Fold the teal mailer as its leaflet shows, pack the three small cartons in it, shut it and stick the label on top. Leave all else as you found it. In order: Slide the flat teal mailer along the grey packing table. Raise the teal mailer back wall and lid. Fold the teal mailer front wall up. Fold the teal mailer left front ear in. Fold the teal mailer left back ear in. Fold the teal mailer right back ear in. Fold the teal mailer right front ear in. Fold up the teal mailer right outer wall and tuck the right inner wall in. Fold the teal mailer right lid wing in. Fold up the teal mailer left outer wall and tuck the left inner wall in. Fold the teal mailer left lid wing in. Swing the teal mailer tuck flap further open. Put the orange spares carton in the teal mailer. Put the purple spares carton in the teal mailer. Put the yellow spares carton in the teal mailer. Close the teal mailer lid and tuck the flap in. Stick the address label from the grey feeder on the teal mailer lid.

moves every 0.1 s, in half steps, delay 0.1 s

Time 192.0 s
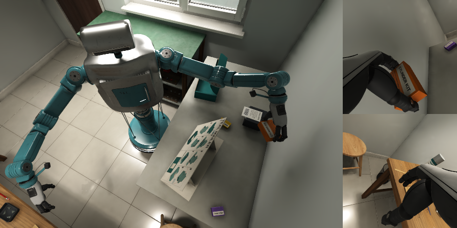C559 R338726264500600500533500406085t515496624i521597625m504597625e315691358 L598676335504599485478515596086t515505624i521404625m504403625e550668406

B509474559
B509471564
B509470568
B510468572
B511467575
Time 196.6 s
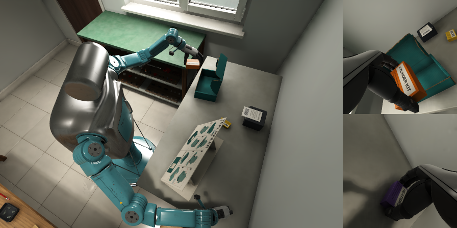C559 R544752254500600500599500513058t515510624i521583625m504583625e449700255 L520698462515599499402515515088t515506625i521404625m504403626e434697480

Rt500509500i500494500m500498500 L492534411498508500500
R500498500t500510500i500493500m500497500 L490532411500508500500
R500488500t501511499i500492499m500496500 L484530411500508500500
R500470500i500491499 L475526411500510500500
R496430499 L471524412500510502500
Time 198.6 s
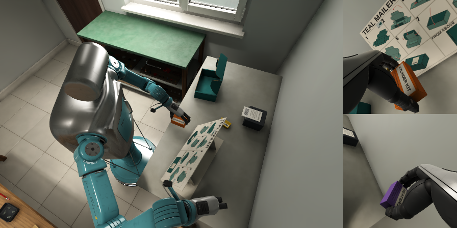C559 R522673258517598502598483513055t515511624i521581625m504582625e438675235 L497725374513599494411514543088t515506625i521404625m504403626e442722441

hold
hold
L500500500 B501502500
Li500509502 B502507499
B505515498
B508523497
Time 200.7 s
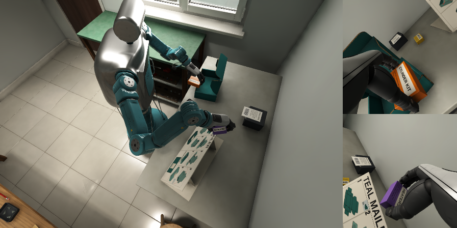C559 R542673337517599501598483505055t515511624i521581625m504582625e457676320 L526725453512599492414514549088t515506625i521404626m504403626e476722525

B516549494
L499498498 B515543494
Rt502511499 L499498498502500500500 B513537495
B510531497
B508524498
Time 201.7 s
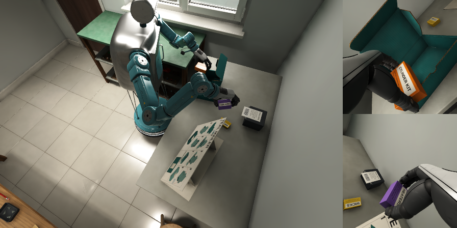C559 R552673367517599500599483503055t516511624i521581625m504582625e466675352 L539725484512599493416514552088t515506625i521404626m504403626e492721556

Rt500510499i499493499
hold
hold
L525510482501488502500
L550520465501476502500e526488455
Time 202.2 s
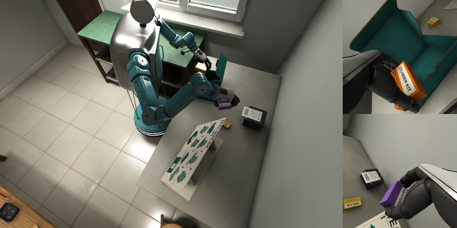C559 R552673366517599500599483503055t516511624i520581625m504582625e466676352 L539725483512599493415514551088t515506625i521404626m504403626e491721556

L561524456501470502500e537480454
L558526459501470502500e529482450
L545538470501478502500
R497504505 L530554481500488500500
R486528531501502504500 L517568492498494500500
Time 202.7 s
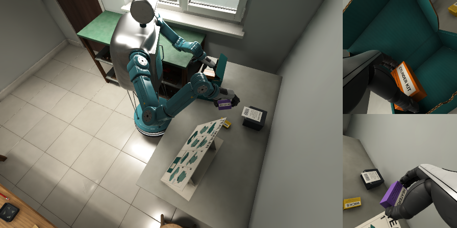C559 R552673366517599500599483503055t516511624i520581625m504582625e466675352 L553734474510600497405510531088t515506625i521404626m504403626e498718544

R474554561500504508500 L507572498
R469566575499506512500 L502562500
R466568576501506513500 L500546502
R468568576501506511500 L500530502
R466568576501506513500 L500520500t500493501i500507501m500501500
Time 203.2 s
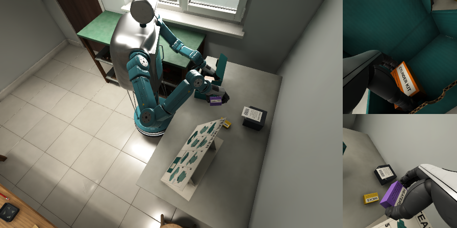C559 R545688383509600500600491498055t516511624i520581625m504582625e463679352 L554749473510599497405510529088t515506625i521404626m504403626e492722544

R466568576501506513500 Lt500498500i500502500
R468568576501506511500 Lt500501500i500499500m500499500
R471566579502504509500 Lt500501500i500498500m500498500
R473562582500502508500t499510499i500493500 L500494500t500501500i500498500m500497500
R476558585501502504500 L500462500t500501500i500498501m500497500
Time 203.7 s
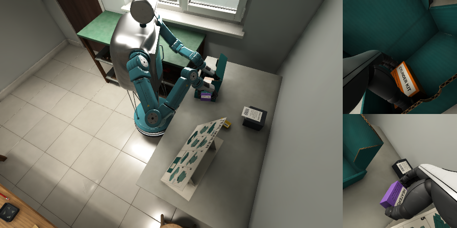C559 R536706404499600500600501493055t516511624i520581625m504582625e466689356 L554751473510599497405510529092t515509624i521401625m504401626e492723544

R479556590 L500426502t500499500i499500500m500501499e528480497
R481554592 L491412504i500499500m500508499
R482554593 L481416510t500497501i500501500m500499499
R481554592500500498500 L460434521t500492502i500504501m500499500e516486519
R485552591 L447454536495500503500t500496500i500505500m500504500e516484552
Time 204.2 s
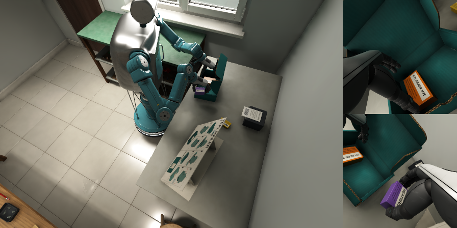C559 R531722428498600500600502492055t515511624i521581625m504582625e475703369 L552732474510599496405511529090t515507625i521400626m504403625e497719543

R508538589 L463474555478498513500t500493499i500509499m500512500e495496577
R535524588498500500500 L491488568459498525500t500493499i500509499m500512500
R557514585 L510498567449496530500t500491499i500510499m500505500
R564512580500502500500 L518502558447496530500t500491500i500505500m500505500
R561522567502508499500 L523506547447496528500t500496500i500504500
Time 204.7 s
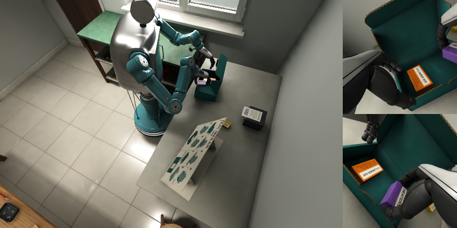C559 R538730452499600499600501492055t515511624i521581625m504582625e487712390 L546727488494594467403502525066t515494624i521414625m504414625e492719562

R556540549500516498500 L523510539450496526500t500500501m500501500
R542568523500526498500 L515508522469498517500t500496500i500505500m500501500
R528588503500530498500e485522525 Lt500499500i500501500
R514576493500522498500 Lt500500499i500501500
R503550495t502510500m500497499 L499500498500500500500t500496500i500503500m500503500
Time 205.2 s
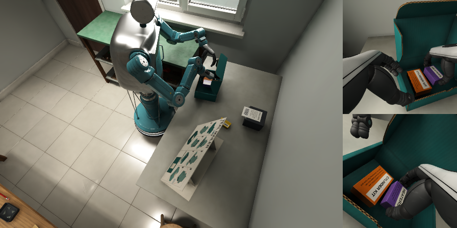C559 R549745460500600499596500473055t515511624i521581625m504582625e491715405 L550728494481579441403494523058t515490625i521418625m504416625e484721570

R499528498 L500500500t500499500i500499500m500501500
R499516498
R500506498 Lm500499500
Rt500511499i500492499
hold
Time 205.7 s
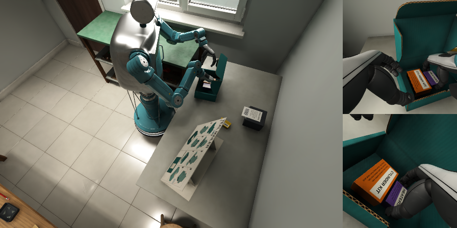C559 R549751460500600500596500471055t516511625i521581625m504581625e488718405 L550728494481579441403494524057t515489625i521417625m504418625e484721570

hold
R500500500t500506500i500496500m500498500
Rt501500500i500501500m500500501
Rt500499500m500501500
Rt500498500i500502500m500502500
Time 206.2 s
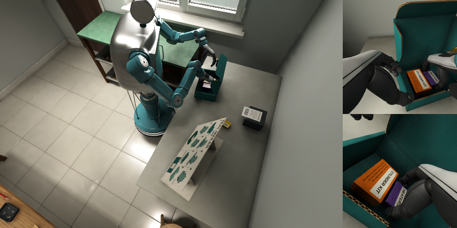C559 R549751460500600500596500471057t516510625i521582625m504582625e488718405 L550728494481579441403494524057t515489625i521417625m504417625e484721570

Rt500498500i500502500m500502499
Rt500497500i500503500m500503500
Rt500496500i500505500m500505500
hold
Ri500503500
hold
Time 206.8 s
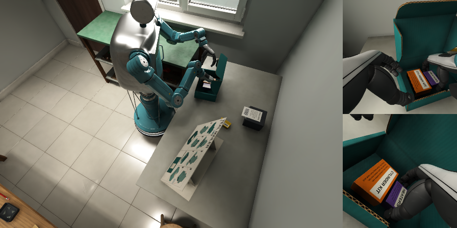C559 R549751460500600500596500471068t515505625i521588625m504588625e488718405 L550728494481579441403494524057t515489625i521417625m504417625e484721570

R500474500500498500500
R496428501500494500500
R481404493500484500500
R459414481500470502500e509474455
R440438460500470502500e489480431
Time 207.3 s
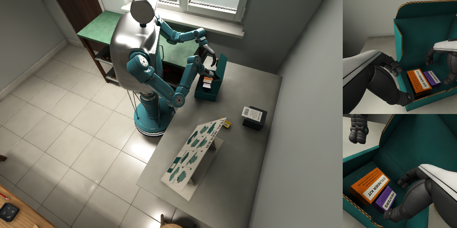C559 R546736459501600500598499479069t515505625i521589625m504588625e491715404 L550728494481579441403494524057t515489625i521417625m504417625e484721570

R430462437500480500500
R433480417
R446492404500502502500
R467496395500510502500t500494500i500506500m500506500
R487498389500516502500t500489500i500510500m500512500
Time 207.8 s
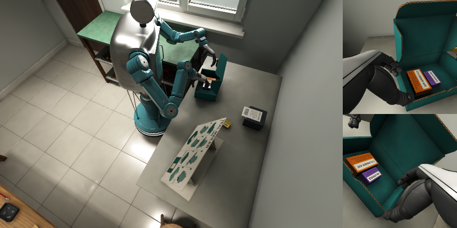C559 R531728439501600500600499490069t515505625i521589625m504589625e481711383 L550728494481579441403494524057t515489625i521417625m504417625e484721570

R512496389500522502500t500488499m500512500
R536496393500526502500i500506500e468460446
R553498398500528500500t500497500i500504500
R560498402500530500500i500503500
R567500408498530500500
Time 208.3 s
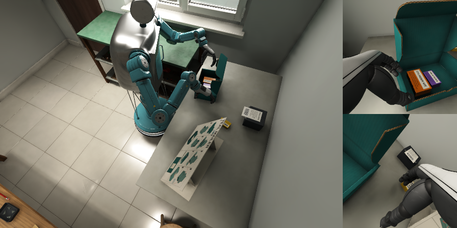C559 R538728411500600501595500469095t515491624i521601625m504601625e469702366 L550728494481579441403494524057t515489625i521417625m504417625e484721570

R576502414498530500500
R582506420498530500500
R587510427500530498500
R591516435499530498500
R595524444498528500500
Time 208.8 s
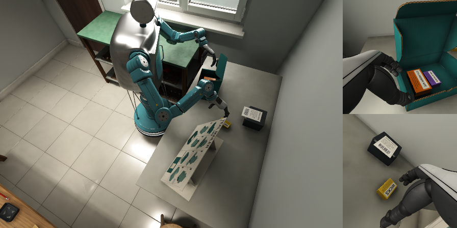C559 R559729389499600501582501443095t515492624i521602625m504601625e475700367 L550728494481579441403494523057t515489625i521417625m504417625e484721570

R576524462498520500500
R539512483499510498500
hold
hold
R500502502
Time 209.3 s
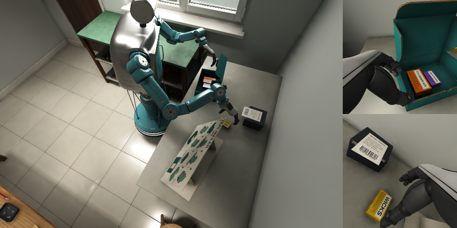C559 R572732382500600500575500434095t515492624i521602625m504601625e485700375 L549728494481579441403494524057t515489625i521417625m504417625e484721570

L500500500
R500506500
R498532500500498500500e494506499
R498564501e487516501
R498578500500498500500
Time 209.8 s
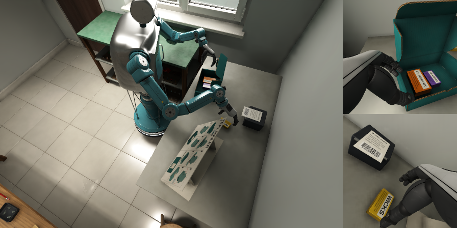C559 R571737382500600500575500434095t515492624i521602625m504601625e484701374 L549728494481579441403494524057t515489625i521417625m504417625e484721570

R500576500
R500556502
R500536502
R500518500
hold
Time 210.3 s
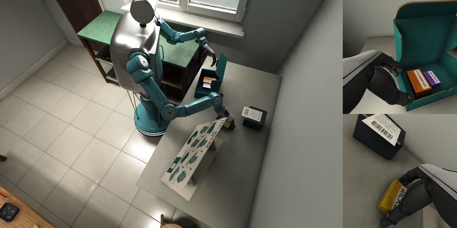C559 R571752382500600500576500435095t515492624i521602625m504601625e482706377 L549728494481579441403494524057t515489625i521417625m504417625e484721570

hold
Rt500503500i500497500m500497500
Rt500508500i500491500m500491500
Rt500512500i500488500m500488500
Rt500506500i500495500m500499500
Rt500505500i500498500m500498500
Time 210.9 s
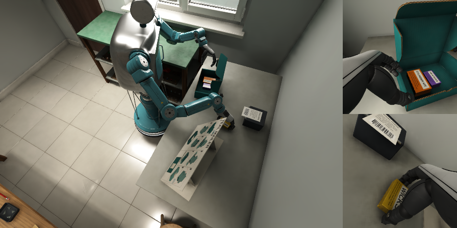C559 R571753382500600500576500435079t515500625i521593626m504593625e482706377 L549728494481579441403494524057t515489625i521417625m504417625e484721570

Rt500508500i500495500m500496500
R500498500t500511500i500493500m500493500
R500488500
R500472500t500511500i500493500m500495500
R493446504i500492500
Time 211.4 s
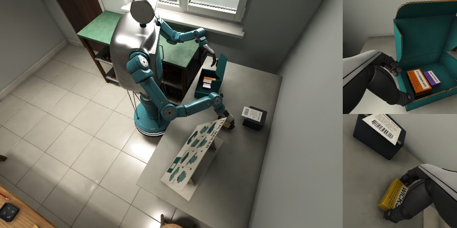C559 R571752382500600500576500435070t515505624i521590625m504590625e482706377 L549728494481579441403494524057t515489625i521417625m504417625e484721570

R488430507
R490450506i500493500
R498482501
R500498500
hold
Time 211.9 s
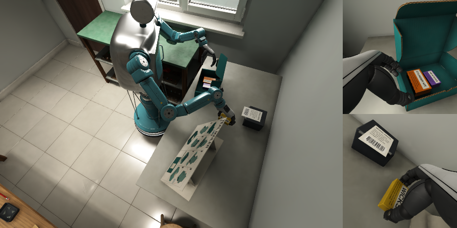C559 R569740383500600500576500435070t515505624i521589625m504590625e482703374 L549728494481579441403494524057t515489625i521417625m504417625e484721570

R495496505500498500500
R465480522500488500500
R433462543500478500500e457490460
R418456555500472500500
R414464563500470502500
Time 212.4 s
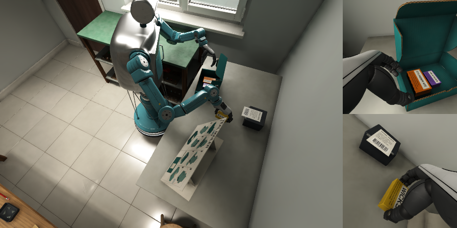C559 R562736387500600500581500441070t515505624i521589625m504590625e477702370 L550728494481579441403494524057t515489625i521417625m504417625e484721570

R415472567500470502500
R416478571501468502500
R424486580501470502500
R432492588502470500500
R440498596502472500500
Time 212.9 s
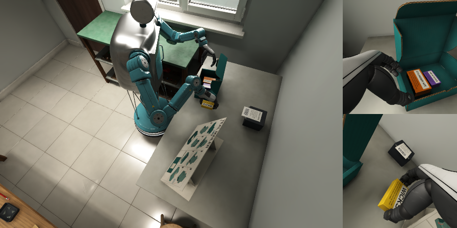C559 R541729406500600500594500466070t515505624i521589625m504590625e468701364 L549728494481579441403494524057t515489625i521417625m504417625e484721570

R448500600500472502500
R464502607500476502500e541532550
R485502608502480500500e553532565
R510504606502486500500t502511500e563532578
R533508597500492500500
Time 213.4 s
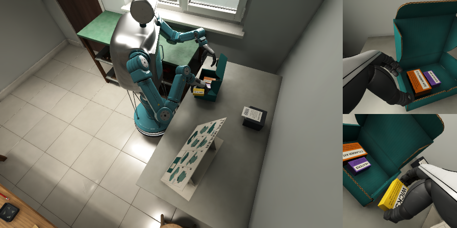C559 R529729433500600500599500489070t515505624i521589625m504590625e475709375 L549727494481579441403494524057t515489625i521417625m504417625e484721570

R558518571500504500500
R574532540502516500500
R563564512502528500500
R540588496500532500500
R517584492500522498500t499511500
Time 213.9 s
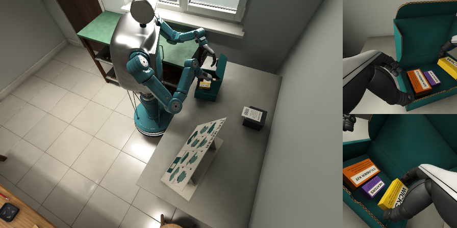C559 R543737449499600500598501481070t517505625i521589625m504590625e486714393 L550728494481579441403494523057t515489625i521417625m504417625e484721570

R503562495500510498500e480514499
R499540496e487506495
R500526498t500508500i500495500m500497499e493504496
Rt500503500i500498500m500499500
R500504498t500499500i500501500m500501500
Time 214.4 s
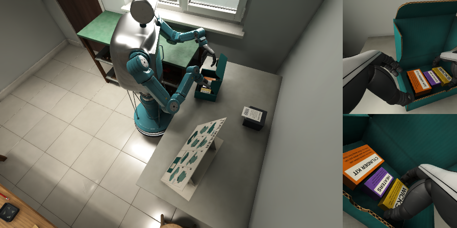C559 R546752448500600500596500471070t516505624i521589625m504590625e482718395 L549728494481579441403494524057t515489625i521417625m504417625e484721570

Ri500501500m500501500
Rt501498500i500502500m500502500
Ri500502500m500503500
Rt500495500i500506500m500506500
Ri500505500m500504500
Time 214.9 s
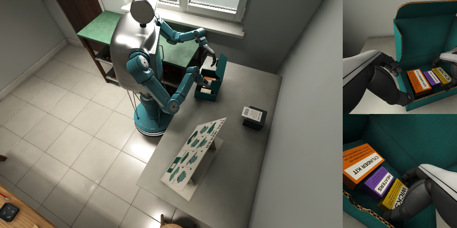C559 R546752448500600500596500471075t516502624i521592625m504592625e482718394 L549728494481579441403494524057t515489625i521417625m504417625e484721570

Ri500503500
Rt499499500
R500494500 L498492500500500498500
R500460500 L485456494507506487500
R498424501500496500500t500503500i500496500m500497500 L472418487516512477500t500503500i500497500m500497500
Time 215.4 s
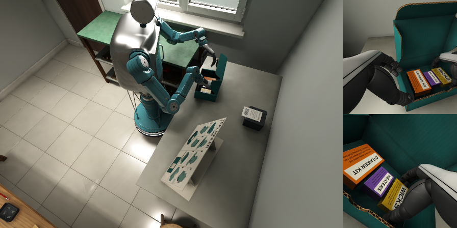C559 R546751448500600500596500471084t515497624i521596625m504596625e482718394 L549726494482580442403496524057t515489625i521417625m504417625e484721570

R488410505500486500500t500509500i500491500m500492500 L473400475517512475500
R473416508502476500500t500512500i500487500m500488500 L484398465516508477500
R450434502511476499500t500502500i500498500m500499500e492486465 L491400454516506479500
R433456489520486495500t500507500i500496500m500498500e462498447 L496402450519506482500
R439480464536502495500t500503500i500497500m500496500 L509408442522506487500
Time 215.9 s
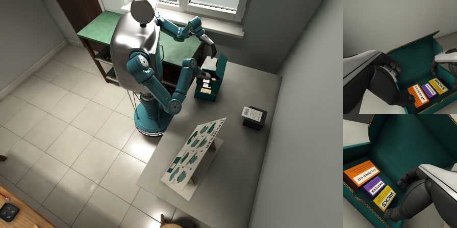C559 R538730449501600505599500485067t515506624i521587625m504588625e486713391 L545700486496590456406512533062t515492625i521415625m504415625e499712564

R459498442549516494500t500502500i500497500m500498500 L523416436527506492500e589396428
R483506436555522494500t500506500i500495500m500496500 L537432427529508499500e582370438
R502510443553522493500t499500500i500499500m500499500 L550446426532506504500e568356445
R524520455549522494500t500504500i500497500m500498500 L565468424533506506500e547356438
R538528464543518494500t500499500i500501500 L577486425535504509500e525374418
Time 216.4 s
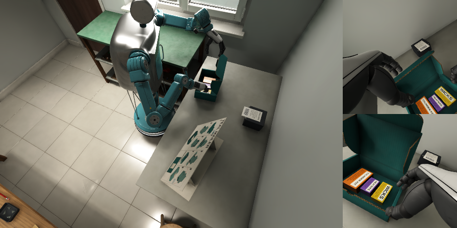C559 R532730436511588547596503471056t515511625i521582625m504584625e459712370 L554682468496598482409504541062t515492625i521415625m504414625e521683547

R528522478526512496500m500499500 L578506435531502510500e505412406
R513508491 L574522445524502510500e491434407
L557524463516502508500e485452430
L529512485e492476467
Le499496496
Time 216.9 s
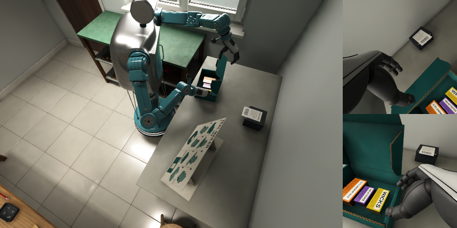C559 R537733433517579559594506465057t515511625i521583625m504583625e451712368 L571685455487599507410485541062t515492625i521415625m504414625e523658524

L502502500
hold
R500508500 L502514500
R500516502 L504532501e503508511
R499522504 L500544502501500502500t500499500i500501500e502508515
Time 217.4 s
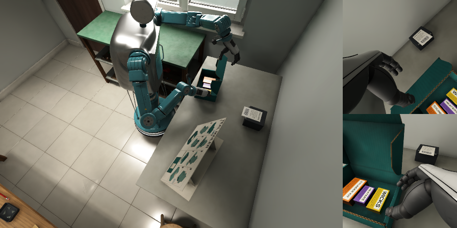C559 R537734433517579559594506465057t515511625i521583625m504583625e450712368 L571687455488599506410486542062t515492625i521415625m504414625e522658523

R500524502 L491544504504502507500t500494500i500505500m500502500e501504511
R500520500 L482544506505502514500t500498500i500503500e502500507
Ri499501500 L480544507506500516500t500495500i500504500m500502500e501498502
Rt498500500 L477540509505500512500t501490499i500507500m500505500e503500513
L470534511501500502500t501482498i500511499m500507499e506504534
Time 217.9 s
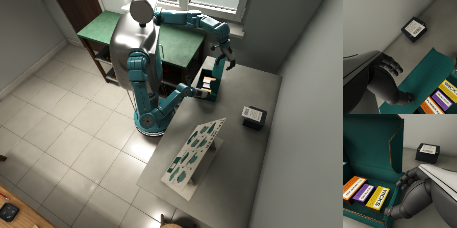C559 R537736433517578560594505466057t517510624i522582625m504583625e449713368 L567698457478597510412476541056t515488625i521419625m504416625e523659526

Rt497501500i498502500 L464530513496500491500t501480497i500513499m500508499e508508556
L459528514490502481500t500505500i500497500m500501500e509514568
Rt496501500i497502501 L457530514489502479500t500513501i500490501m500496501
L460534512492500483500t499517501i500487501
Rt496501500 L464536511493500488500i500495500m500498500
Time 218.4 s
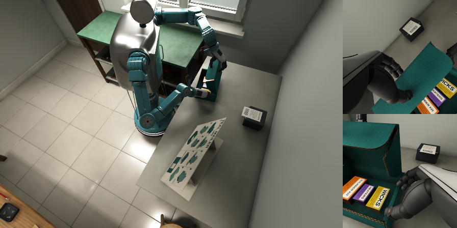C559 R537736433518578560594505466057t516510624i522582625m504583625e449713368 L557706460491599505410489543050t515485624i521420625m504420625e525662539

Rt496501500 L466538510494500490500t500510500i500498500m500496500
Ri497503500 L471540509496498491500m500497500
L475544508496498491500
Rt496501500i498503499 L477546509493498486500t500499500i500501500m500501500
L477546509489498472500t500490501i500504500m500503500
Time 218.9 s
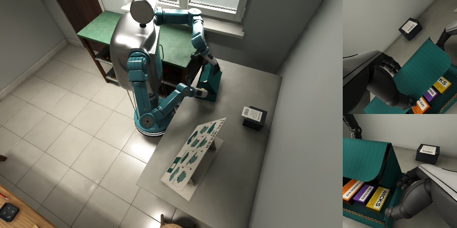C559 R537736433518578560594504466057t516510624i521582626m504583625e449713368 L548716463500600500409500542066t515498624i521416626m504416625e524669546

Rt495501500 L475548508483500463500t500488501
Ri498503500 L475550510480502458500t500489500e484554531
L475552510480504458500i500504500e480558528
L477552509483506463500m500502500e478560523
Rt495501499 L482544506492506483500e484540513
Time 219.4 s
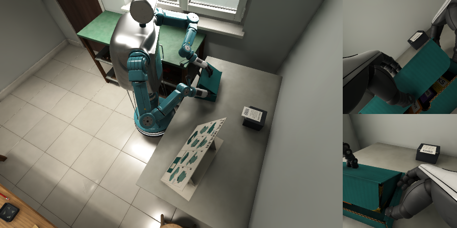C559 R537736433518578560594505466057t516511625i521583625m504583625e449713368 L542727465534593484417538541058t516491625i521418625m504418625e521681554

L489528501507502514500e500502498
L492516500515500531500e509480488
Rt495501500 L485510500515498531500m500501500e507482487
L481512503512498524500i500502500
Rt494502500 L480514505510498519500i501500500m500502500
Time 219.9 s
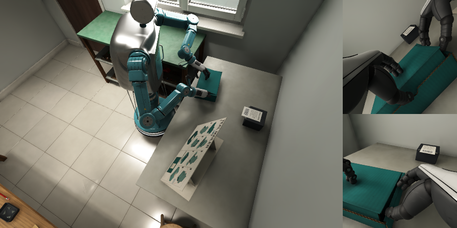C559 R537736433518578560594505465057t516510624i521582625m504583625e449713369 L537733466521597489413524543052t515486624i521420625m504418626e520683554

Ri499503501 L486512505507500514500i500499500
L493508502504500507500m500503500
Li499500500
hold
R502502499500500500500 Lm500503499
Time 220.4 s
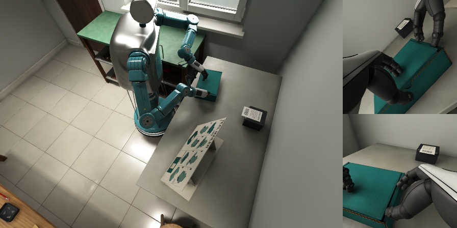C559 R537736433518578560594504465057t515511624i521582626m504583625e449713369 L534735467513599494411515543052t515486624i521420625m504419626e520683553

Ri499504500
Li501500500
R500502502t499501500i501501499
Rt500501500i501500499 Lm500500501
Rt501500501i501498500 Lm500499501
R500510502500500502500t502500500 L496504501501500502500m500498501
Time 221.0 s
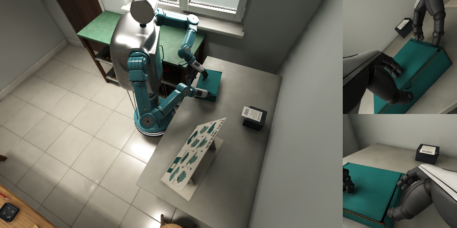C559 R537736433518578560594505465057t511512624i521585625m504583625e449713369 L534735467513599494411515543050t515486624i521420626m504422625e521683553

R500520502499500504500t503499500i500498500 L487510503502498507500
R499522504 L487514503504498509500m500498500
Rt502500500 L496516501504500507500
R497520505499500504500 L502512500503500505500
Rt502500501 Lm501501500
